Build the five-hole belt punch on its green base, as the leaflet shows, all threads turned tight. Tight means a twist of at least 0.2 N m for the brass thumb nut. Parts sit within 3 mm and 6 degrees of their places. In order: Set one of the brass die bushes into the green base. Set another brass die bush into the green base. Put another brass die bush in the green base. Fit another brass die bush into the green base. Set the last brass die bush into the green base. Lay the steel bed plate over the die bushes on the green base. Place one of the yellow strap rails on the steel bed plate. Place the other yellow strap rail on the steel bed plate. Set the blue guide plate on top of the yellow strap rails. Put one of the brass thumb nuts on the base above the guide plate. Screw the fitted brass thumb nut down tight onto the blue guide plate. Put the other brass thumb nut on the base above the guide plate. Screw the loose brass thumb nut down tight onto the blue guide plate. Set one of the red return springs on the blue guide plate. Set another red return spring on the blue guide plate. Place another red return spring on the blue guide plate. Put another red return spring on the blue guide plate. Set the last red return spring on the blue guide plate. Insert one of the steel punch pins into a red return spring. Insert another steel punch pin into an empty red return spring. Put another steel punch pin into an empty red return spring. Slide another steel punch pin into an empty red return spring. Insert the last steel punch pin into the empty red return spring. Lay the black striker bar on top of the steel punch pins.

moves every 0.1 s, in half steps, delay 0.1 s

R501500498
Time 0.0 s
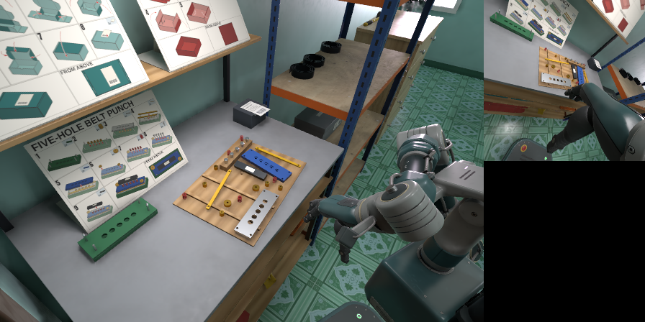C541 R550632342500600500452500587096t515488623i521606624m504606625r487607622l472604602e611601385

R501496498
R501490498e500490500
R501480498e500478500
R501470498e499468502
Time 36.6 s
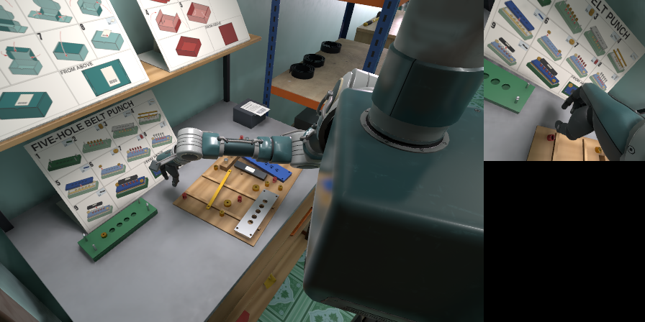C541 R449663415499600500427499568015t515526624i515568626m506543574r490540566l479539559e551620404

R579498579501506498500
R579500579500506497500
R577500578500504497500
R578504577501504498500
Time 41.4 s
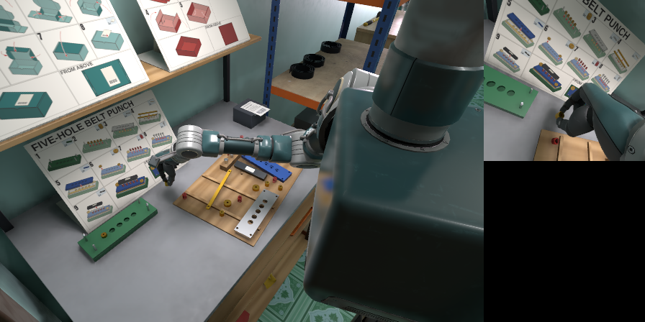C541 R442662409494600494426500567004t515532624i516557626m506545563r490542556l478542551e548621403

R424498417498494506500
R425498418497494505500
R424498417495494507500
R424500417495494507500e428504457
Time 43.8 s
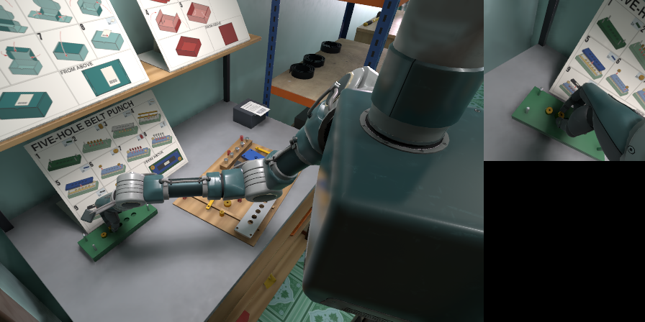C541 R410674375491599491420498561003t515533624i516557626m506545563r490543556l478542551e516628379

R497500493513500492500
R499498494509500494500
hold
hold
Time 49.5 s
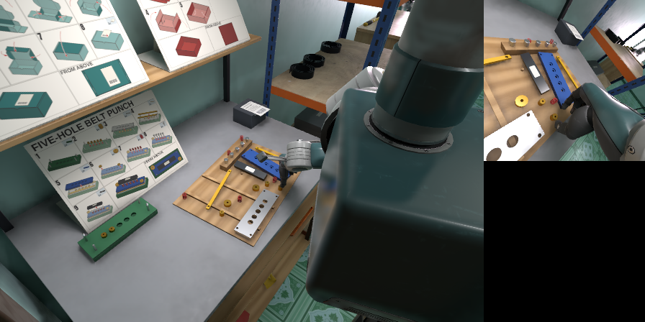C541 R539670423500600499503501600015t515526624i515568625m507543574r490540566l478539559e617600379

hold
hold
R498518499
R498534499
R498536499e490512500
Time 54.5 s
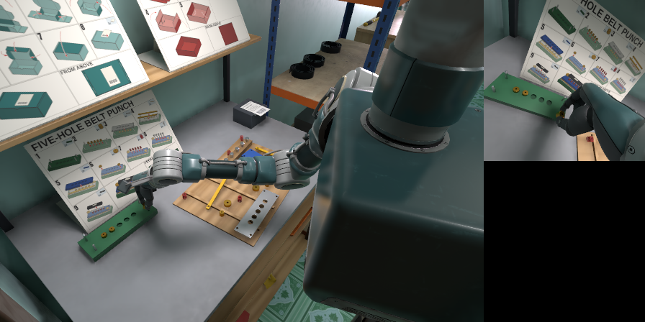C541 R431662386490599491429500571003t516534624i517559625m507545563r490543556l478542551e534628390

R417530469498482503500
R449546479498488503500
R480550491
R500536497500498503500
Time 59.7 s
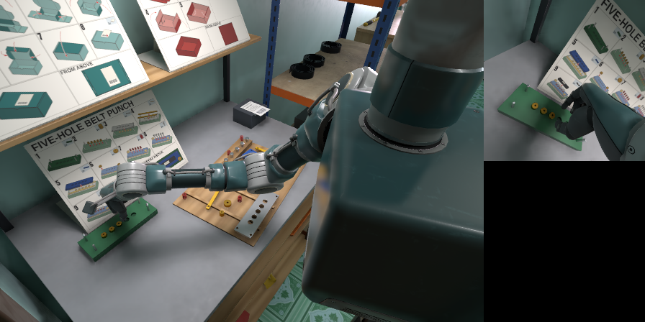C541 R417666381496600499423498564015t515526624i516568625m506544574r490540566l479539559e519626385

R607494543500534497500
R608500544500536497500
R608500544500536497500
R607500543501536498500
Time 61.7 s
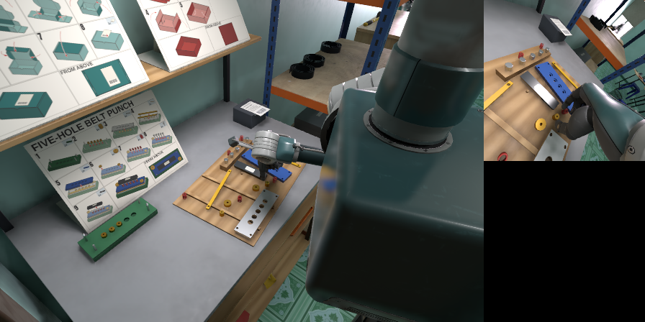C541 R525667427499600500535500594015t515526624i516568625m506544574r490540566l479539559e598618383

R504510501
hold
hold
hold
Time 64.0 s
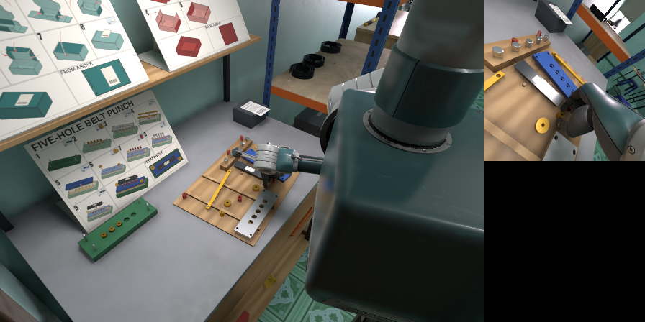C541 R527677428500600500537500593007t515531624i516563626m506544574r490540566l479539559e597620380

Rt500499500i500498500
Rt500506498i501493497m500500499r500500499
Rt501513496i502486495m500500497r500500497l501500497
Rt502519493i503483493
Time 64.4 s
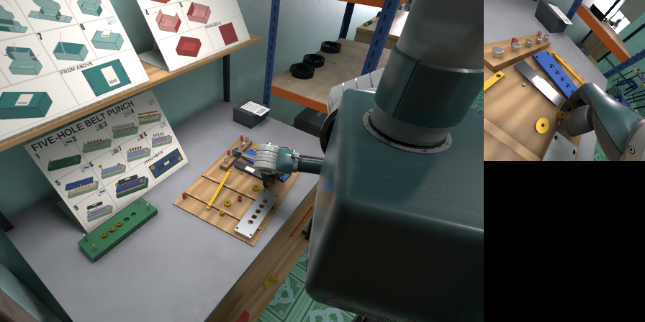C541 R527677428500600500537500593005t515532624i516559626m506544574r490540566l479539559e597619380

Rm500500497r500500497
Rt502518494m500500497r500500497l501500497
Rm500500497
Rm500500497r500500497
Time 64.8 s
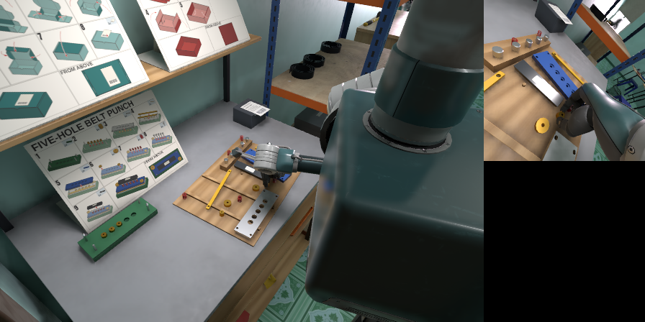C541 R527677428500600500537500593003t515533624i516558625m506544570r490540562l479539556e597619380

Rm500500497r500500497l500500498
R500494497
R500470497m500500497r500501498l500501498
R495444497500498500500
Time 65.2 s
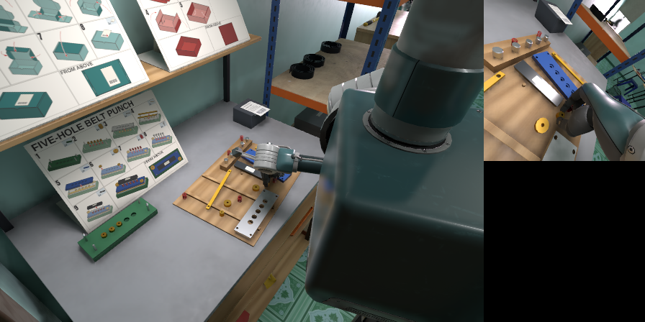C541 R527677428500600500537500593003t515533624i516558625m506544567r490540558l479539553e597619380

R474434489500492500500m500500497r499501499e496490524
R449440479499484502500e480496532
R421460469499474504500t503518494m500501498r500501499l500501499e464506534
R407482462499468504500e452516530
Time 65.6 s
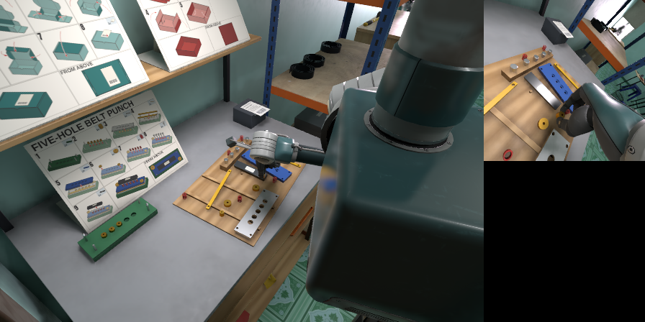C541 R520664425499600500530500596003t515533624i516558625m507544563r490541557l479540552e596618384

R401494460499466504500e444518527
R401496460499466504500r499501499l500501500e442518523
R401496460499466504500e439516521
R401496460498466506500e439516518
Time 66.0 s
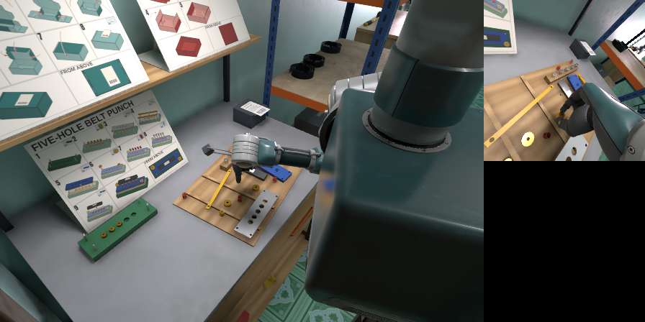C541 R499663417496600499505501600003t515534624i516558625m507545563r490542556l478542551e585622390

R401496460498466506500e436516514
R402496458498466506500e436516511
R402494458498468506500e435514509
R404496460498468506500
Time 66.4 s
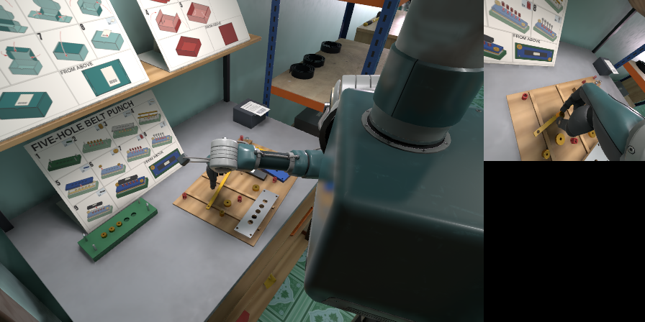C541 R481662409494600497484502599003t515534624i516558625m507545563r490542556l478542551e570626393

R403496461498466506500
R402498458500466507500
R404498460500466507500
R404498460499466504500
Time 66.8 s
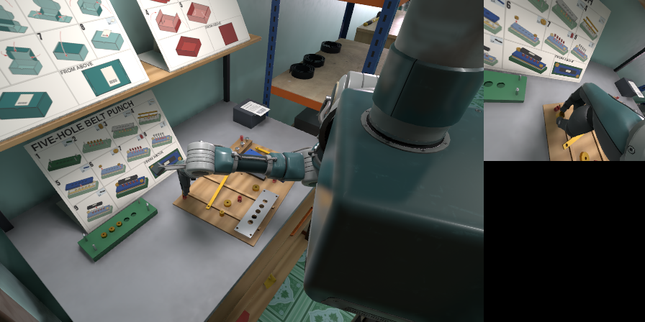C541 R457662400491599494457502590003t515534624i516558625m507545563r490542556l478542551e556628393

R403498461499466504500
R402498458498466506500e430494500
R404498460500466507500e432490499
R405502461500468507500e431490494
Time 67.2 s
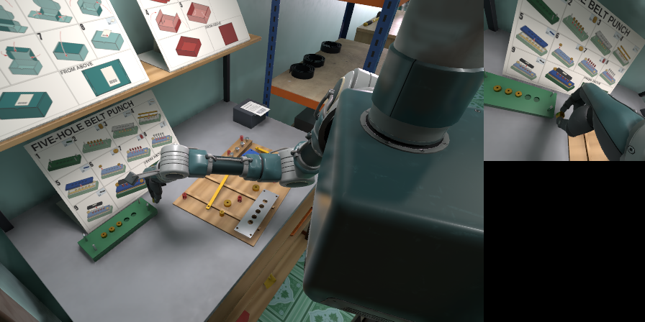C541 R436662392490599491436501577003t515534624i516558625m507545563r490542556l478542551e540628392

R409516463498470506500
R421532467498472506500
R452546478499482504500
R481550489
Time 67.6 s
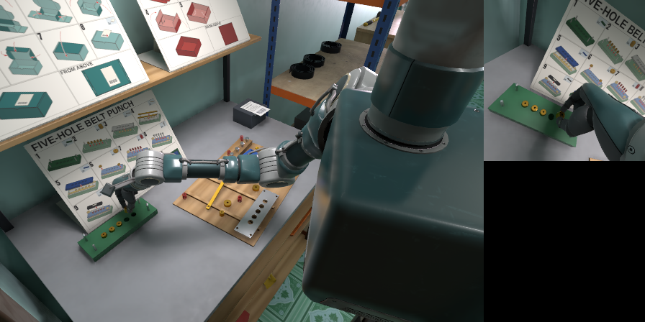C541 R418667385489599488421499562003t515534624i516559625m507545563r490542556l478542551e526626390

R498534496
hold
R504500498500500500500
hold
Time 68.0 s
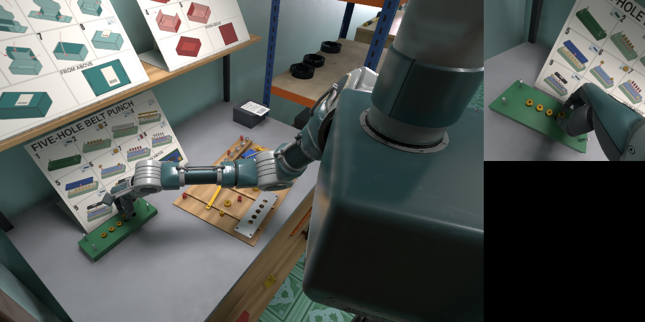C541 R417672384488599488421498561003t515534624i516559625m507545563r490542556l478542551e525627387

hold
R501502498
R501504498
R502504497
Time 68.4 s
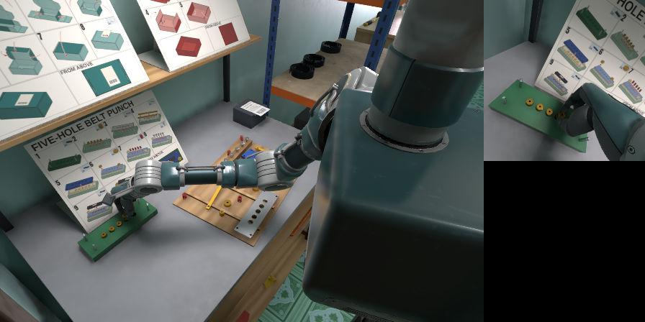C541 R417673384489599488421498561003t515534624i516559625m507545563r490542556l478542551e525627387

R502504497
R502504497
R501502498
R503502500
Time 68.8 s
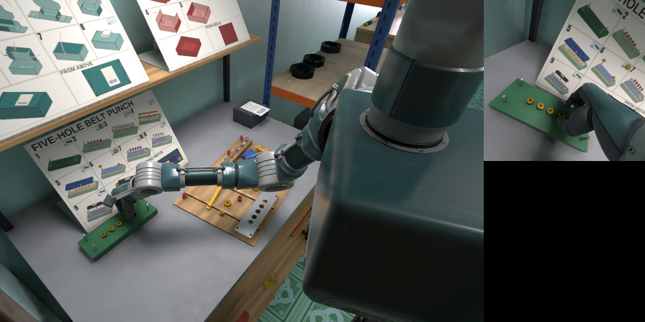C541 R417674384489599488421498561003t515534624i516559625m507545563r490542556l478542551e525627387

R503502500504500498500
R500502497509500494500
R497500493511500491500
R497500493512500489500
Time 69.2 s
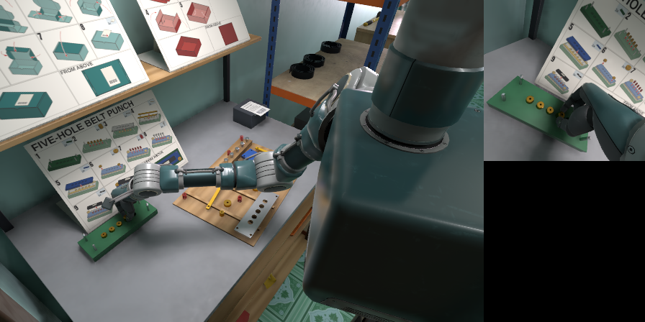C541 R417675384491599492421498561003t515533624i516558625m507545563r490542556l478542551e524627387

R499498494513500492500
R501498496509500494500
hold
R501498498
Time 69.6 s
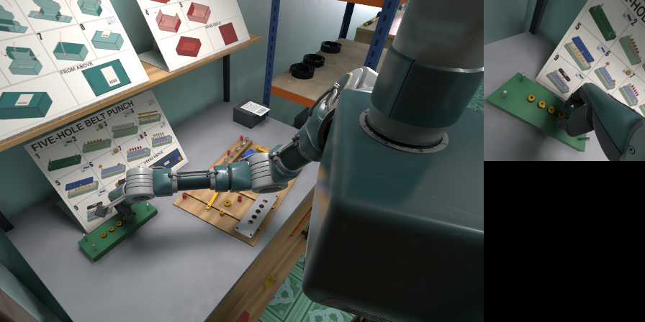C541 R417675384497600499421498561003t515534624i516558625m507545563r490542556l478542551e521627385

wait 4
R502498497
hold
hold
hold
Rt501509497i501492497
Rt500499500i500499500
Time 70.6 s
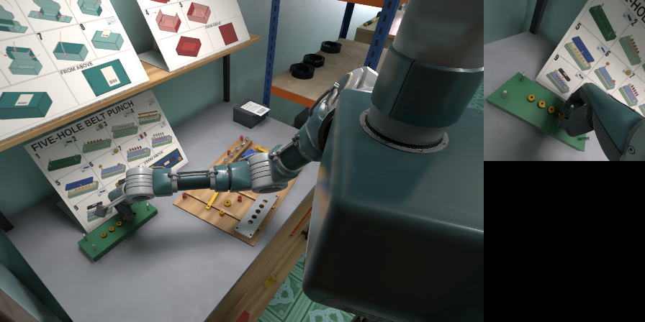C541 R417675384497600499421498561003t515533624i516559625m507545563r490542556l478542551e521627385

Ri500501500
Rt500499500i500501500
Rt500499500i500502500
Rt500498500i499502500
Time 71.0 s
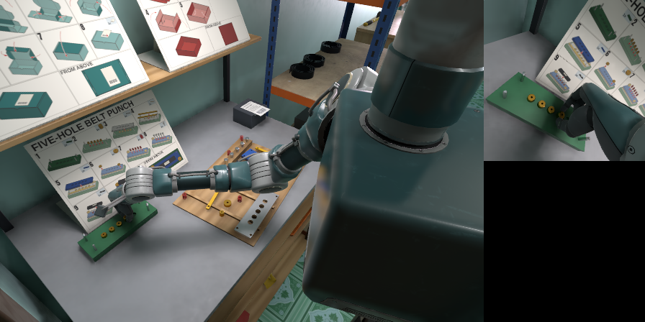C541 R417675384497600499421498561007t515531624i516561625m507545563r490542556l478542551e521627385

Rt500497500i499503500
Ri500503500m500499504r500500503l501498502
Rr500499504l500499503
Ri500502500m500499508r501497504l501498506
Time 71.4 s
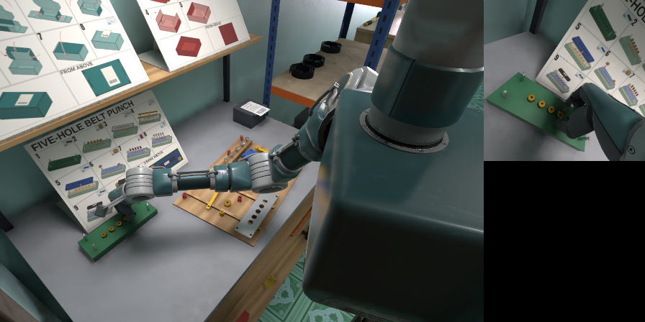C541 R417675384497600499421498561011t515529624i515564625m507544565r490542558l478541552e521627385

Rm500500505r500499505
Rm500501504r500499505l500500503
Rm500500502r500501503l500500502
Rm499500502r500500502l500500502
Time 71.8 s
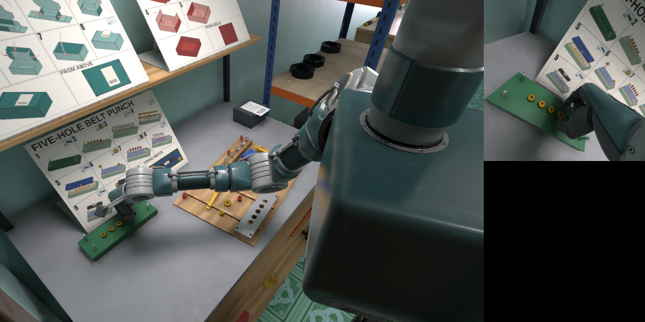C541 R417675384497600499421498561012t515528624i515566625m507544571r490540564l478540558e521627385

Rm499500502r500500502
R504482498t500497500i500502500m500500502
R506452499
R528438502m500500501
R564450506500498500500e550496540
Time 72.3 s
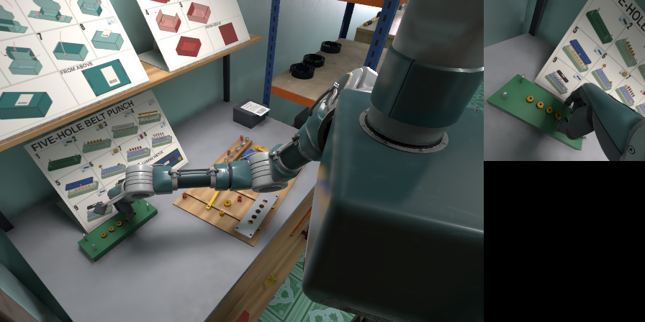C541 R418672384497600499421498561014t515527624i515567625m506544573r490540566l478539559e521626386

R596472509501496498500
R610488514501496498500
R613498513500496497500
R614500511500496497500
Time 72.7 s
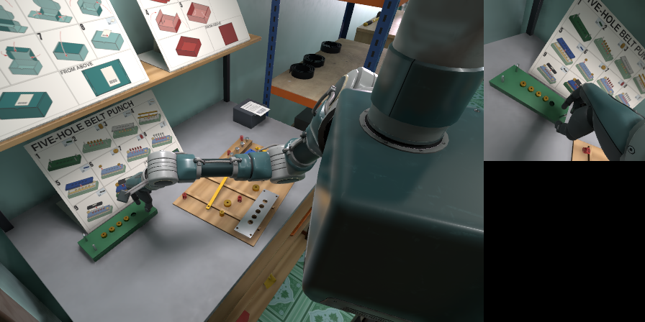C541 R435663386497600499419498559015t515525624i515568625m506544574r490540566l478539559e536626394

R612500510501496498500
R612500510502496497500e605462542
R611500512501496496500e604450543
R612500515500496497500e605438542
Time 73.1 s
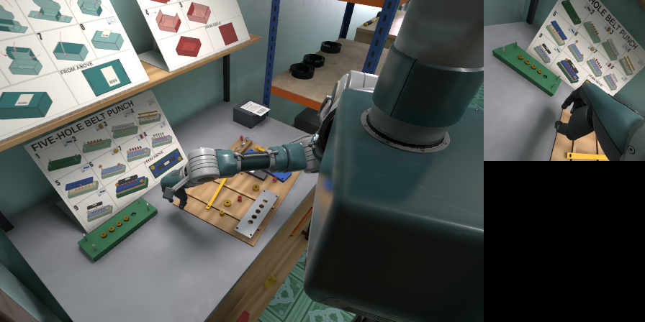C541 R459663389499600500418499557015t515525624i515568625m506544574r490540566l478539559e559621402

R611504512501496498500e604428536
R611508512501496498500
R590520507500496497500
R554540503
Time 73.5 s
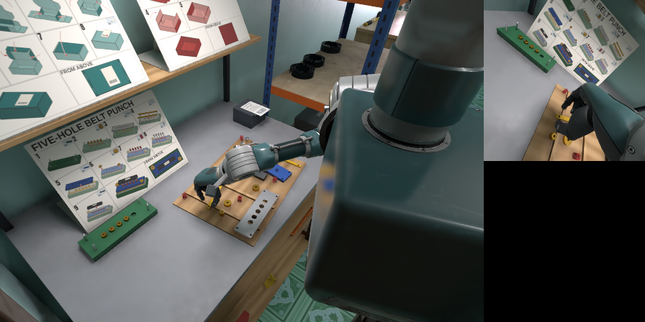C541 R482664392500600500416500554015t515525624i515568625m506544574r490540566l478539559e580607410

R522542500
R506524499501500498500
hold
hold
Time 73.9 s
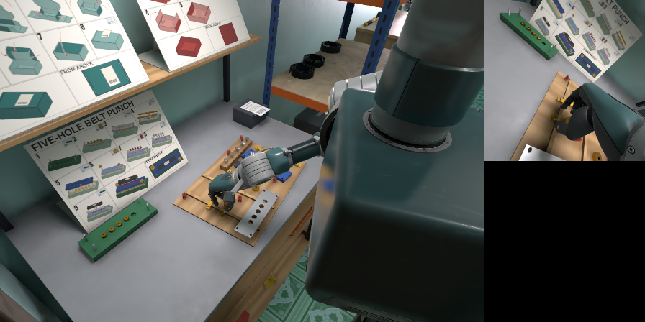C541 R490670393501600499415501553015t515525624i515568625m506544574r490540566l478539559e586604409

hold
R498516499
R500534500
R501536498
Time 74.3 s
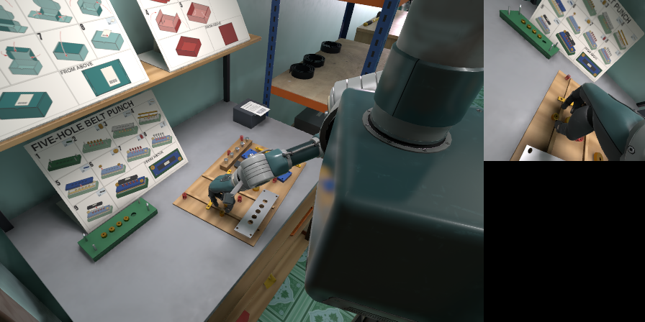C541 R490673393501600499415501553015t515525624i515568625m506544574r490540566l478539559e586604409

R501528498
R498514499
hold
hold
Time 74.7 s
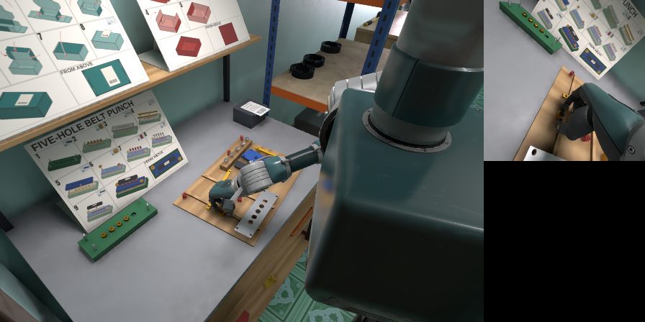C541 R490678393501600499415501553015t515525624i515568625m506544574r490540566l478539559e586607406

Rt500502500i500497500
Rt500505500i500495500
Ri500495500
Rt500504500i500495500
Rt500503500i500495500
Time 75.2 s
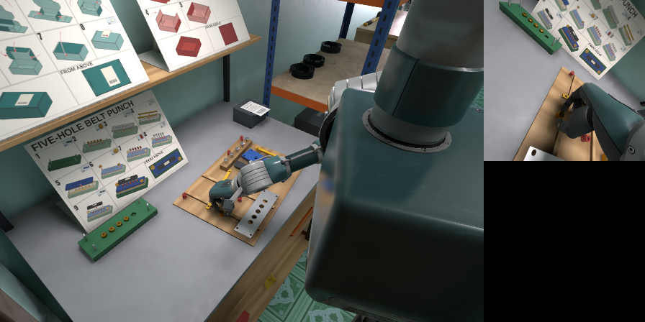C541 R490678393501600499415501553009t515530624i516563626m506544574r490540566l478539559e586607406

Rt500503500i500495500
Rt500503500i501494500
Rt500503499i501495498
Rt501510497i502489496m500500498r500500497l501500498
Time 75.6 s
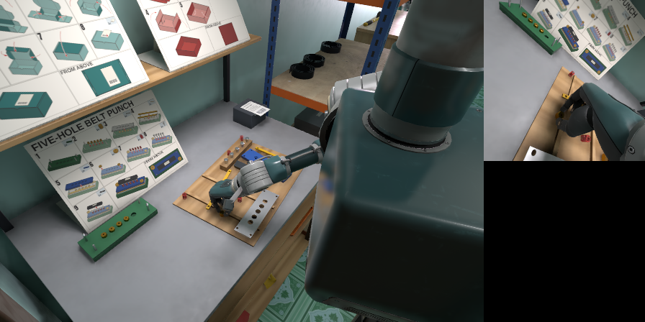C541 R489678393501600499415501553005t515531624i516559626m506544574r490540566l478539559e586607406

Rt502518494i503484493m500500497
Rt502519494i503484494m500500497r500500497l501500497
Ri503483493m500500497r500500497
Ri502483493m500500497r500500497l500500498
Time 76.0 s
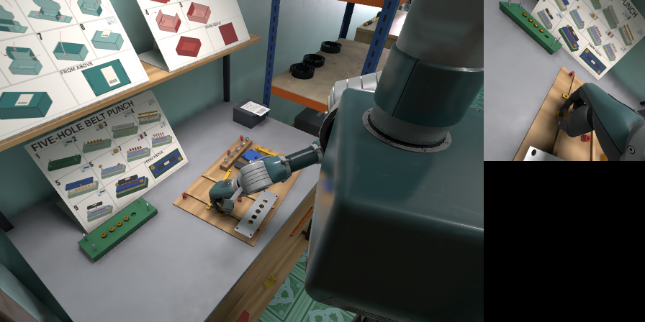C541 R490678393501600499415501553003t515533624i517558625m506544571r490540563l479540557e586607406

Rt503518494m500500497r500500497l500500498
Rm500500497r500500497l500501498
R501496498
R501472498t505518494m500500497r500501497l500501498
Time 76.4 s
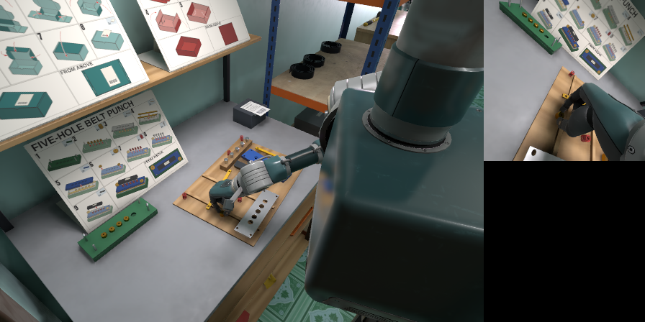C541 R490678393501600499415501553003t514533624i517558625m506544567r490540559l479540554e586607406

R497444498e498470528
R482426497m500500497l500501498e487472532
R465424495499502502500e472486527
R436448494497502505500m500501498r500501499l500501499
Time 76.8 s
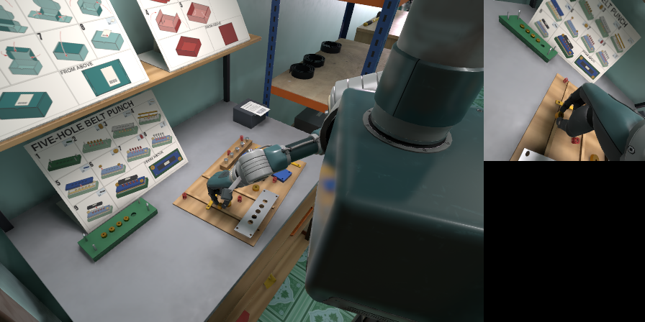C541 R487666393501600499415501553003t515533624i517558625m506544564r490541557l478541552e585603410

R411480494495504504500
R398498492495504504500
R396500491494504505500r499502499
R398500492494504505500
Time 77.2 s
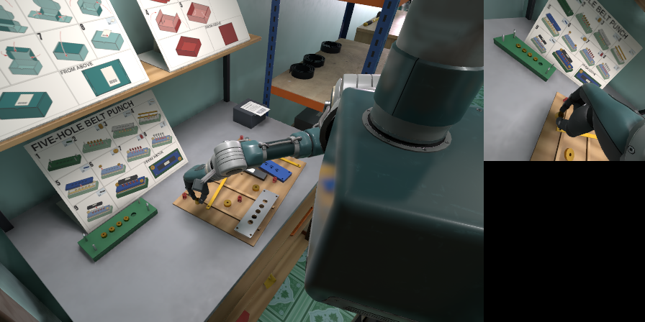C541 R469662392498600496417500555004t515533624i517558625m506545562r490542556l478542551e571612409

R400498493495504507500
R398498492495504507500
R399498491495504507500
R400498493495504507500
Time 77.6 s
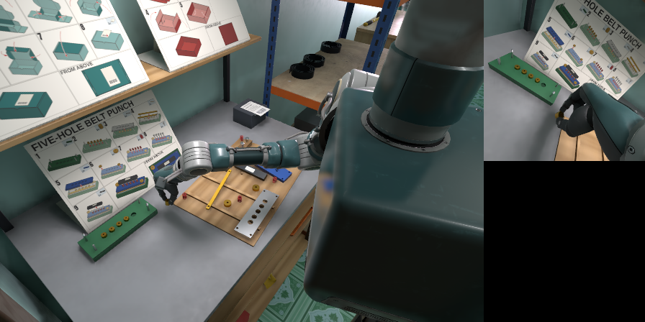C541 R446662391494599492419500558004t515533624i517558625m506545562r490543556l478542551e552622402

R403502493495504507500
R408516492495504507500e422506475
R420532493495502507500
R452546496
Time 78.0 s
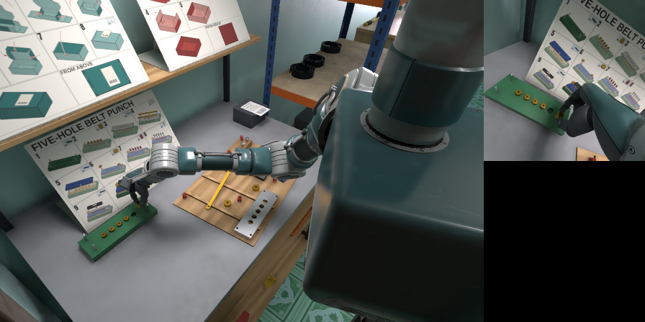C541 R426664389490599488420499560004t515533624i517558625m506545562r490543556l478542551e534625396

R482548497
R500532497
hold
hold
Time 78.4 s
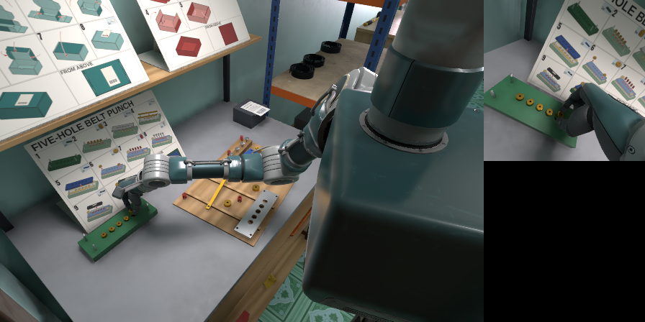C541 R421672389488599488420498560004t515533624i517558625m506545562r490543556l478542551e529626392

Rt505519494i502484494
hold
R503502500
R503504502500502500500
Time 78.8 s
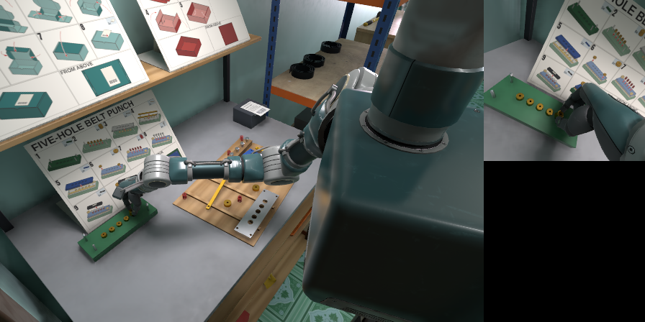C541 R421672389488599488420498560003t518534624i517559626m506545562r490543556l478542551e529626392

R503504502t501517494i503482493
R501502498t499511496i501487495
R501502498t499506498i500492497
R501504498
